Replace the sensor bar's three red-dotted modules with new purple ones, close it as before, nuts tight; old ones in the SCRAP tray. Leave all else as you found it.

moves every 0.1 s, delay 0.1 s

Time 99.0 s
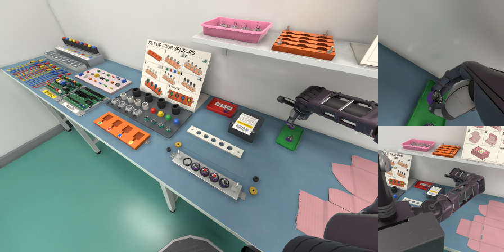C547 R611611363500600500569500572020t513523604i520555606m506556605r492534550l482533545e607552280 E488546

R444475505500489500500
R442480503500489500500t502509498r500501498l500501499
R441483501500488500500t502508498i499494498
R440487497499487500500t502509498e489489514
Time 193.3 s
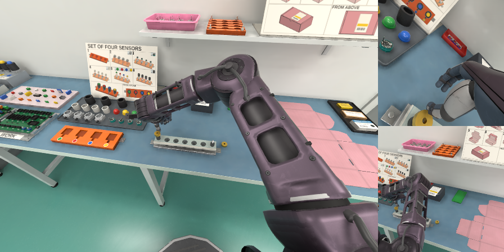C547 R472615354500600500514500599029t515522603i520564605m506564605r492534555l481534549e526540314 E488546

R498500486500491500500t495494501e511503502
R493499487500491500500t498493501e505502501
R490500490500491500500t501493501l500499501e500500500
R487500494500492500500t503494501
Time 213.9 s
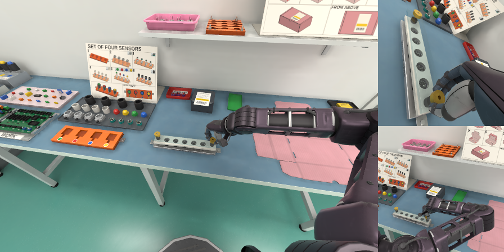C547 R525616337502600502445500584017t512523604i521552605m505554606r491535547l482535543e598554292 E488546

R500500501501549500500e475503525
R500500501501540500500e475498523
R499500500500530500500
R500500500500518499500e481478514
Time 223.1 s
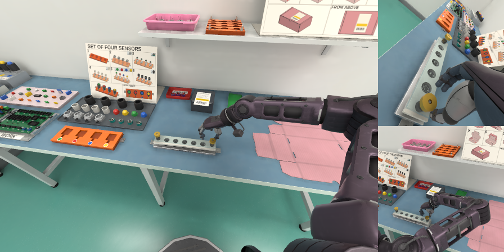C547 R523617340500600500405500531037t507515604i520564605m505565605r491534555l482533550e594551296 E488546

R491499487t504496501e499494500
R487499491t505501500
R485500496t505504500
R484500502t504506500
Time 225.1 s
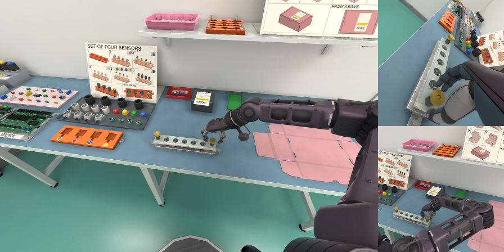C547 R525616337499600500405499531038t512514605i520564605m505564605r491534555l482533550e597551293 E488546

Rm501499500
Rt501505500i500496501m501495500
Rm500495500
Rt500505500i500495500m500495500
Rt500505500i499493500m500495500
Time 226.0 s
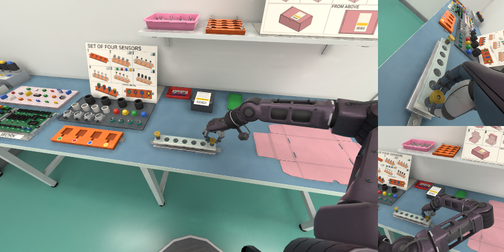C547 R525616337499600500405499531021t513522605i520555606m506556606r491534555l482533550e597551293 E488546

Rt501512497i499493498m499494498r500500499
Rt502524491i498489495m499489495r500500497l501501498
R500501499500502499500t504532486i497485493m499485493e501496499
R500500500500508499500e502494498
R499500500500517500500t504529487i497484494m500485493r500500498l500500498
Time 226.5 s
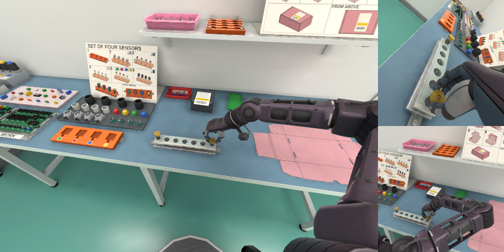C547 R525616337500600500405500531017t513525604i520553605m505554605r491534553l482533548e597550293 E488546

R499500499500527500500r500500498e506501494
R499500499500534499500r500500498l500500498e505510495
R500500499500539499500
R500500500500546500500r500500498l500501498
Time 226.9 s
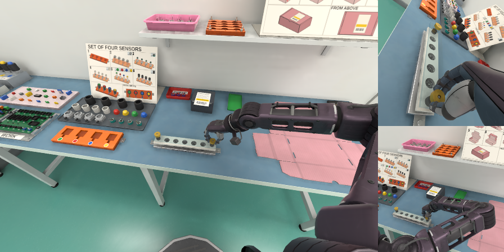C547 R525617337500600500420500560016t512525604i520553605m505554605r492534551l482533546e599551292 E488546

R500500500500550500500
R500500500500552500500e482506520
R500500500500550500500r500501498l500501498e473499525
R499500500500548500500e466487529
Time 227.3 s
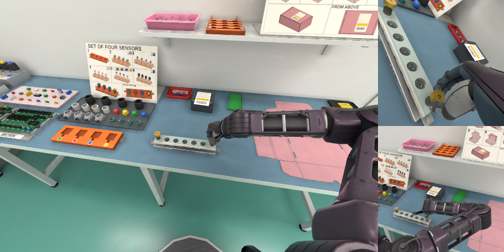C547 R526616337500600499473501596016t512525604i520553605m506554605r492534549l482534544e595555296 E488546

R499500499500543500500e459469529
R500500499500533499500e459460523
R501500499500522499500t508529487r500501499e469467514
R502499499500511500500
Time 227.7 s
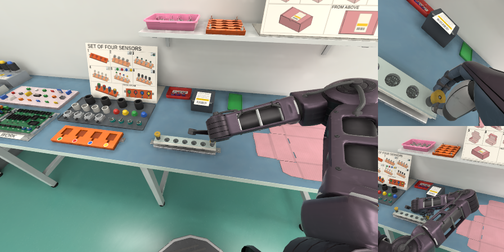C547 R525616337500600500530500596016t508525604i520553605m506555605r492535548l482535543e580545306 E488546

R501499499500504500500t511529487
hold
Rt512529487
Rt509524490i498487495m498489495
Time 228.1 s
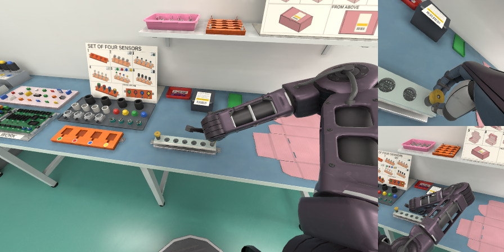C547 R526616337500600500539500592015t509525604i520553605m506553605r492536547l482535543e576541308 E488546

R499500499t503510498i499495499m499496499e499497500
Rt499499500i500501500m500501500e496495501
R499501499t499497500i500503500m501503500
Rt500496500i500505500m501505500
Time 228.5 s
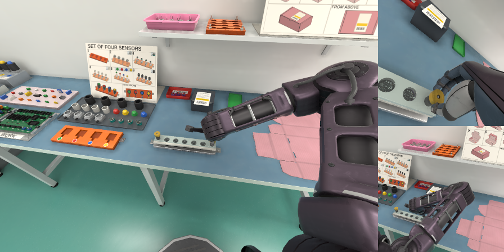C547 R526616337500600500539500592018t509524604i520554605m505554605r492536547l482535543e575540308 E488546

Rt502485500i500516500m501516500r500500501l500499501
R499500499t504474499i500527499m500522500r500498505l500498505
R499493500t505473499i499527498m499516500r500499504l500499503e499491498
R499484500500499500500t503488499i499512499m499510500l500499502e498479495
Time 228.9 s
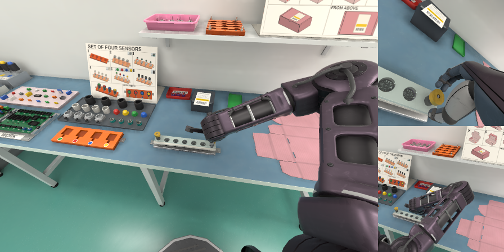C547 R526617337500600500539500592046t510510604i520569606m506568605r492535548l482534544e575540308 E488546

R499471499500497500500t501501500i500499500m499502500r500498503l501499503e500469490
R499461498500495500500i500494501r500498503e507469485
R499454499500491500500t500504501e514472480
R499453499500487500500l500500501e519477477
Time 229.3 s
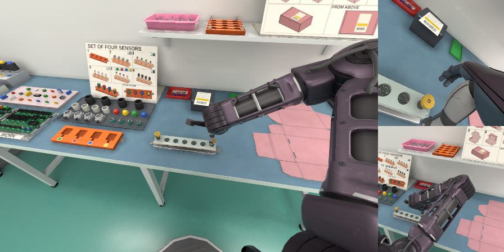C547 R526607337500600500536500593065t513500604i520579605m505577605r492533553l482532548e576529304 E488546

R499454499500484500500r500501501l500500501
R499457499500483500500
R499467500500485500500
R499478500500488500500r500500501
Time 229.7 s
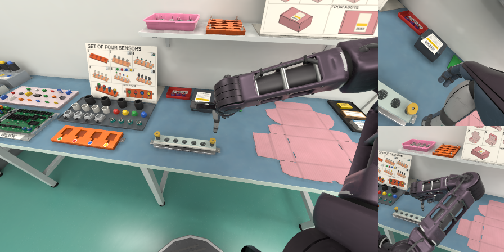C547 R525588337500600500516500599062t513502605i520577605m505577605r492533554l482532549e584522295 E488546

R499488500500493499500r500500501
hold
hold
hold
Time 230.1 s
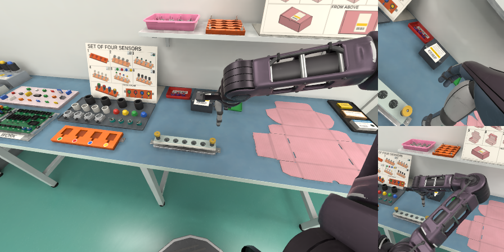C547 R525582337500600500505500600062t513502605i520577605m505577605r492533555l482532550e587521292 E488546

hold
hold
hold
hold
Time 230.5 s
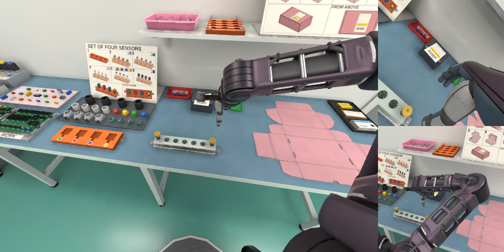C547 R526582337500600500505500600062t513502605i520577605m505577605r492533555l482532550e587521292 E488546

hold
hold
hold
hold
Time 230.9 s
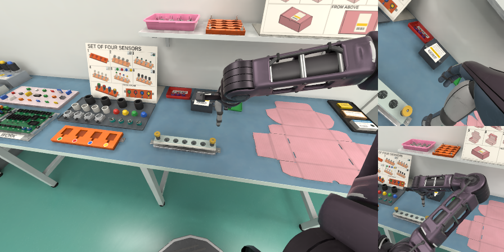C547 R526582337500600500505500600062t513502605i520577605m505577605r492533555l482532550e587521292 E488546

done
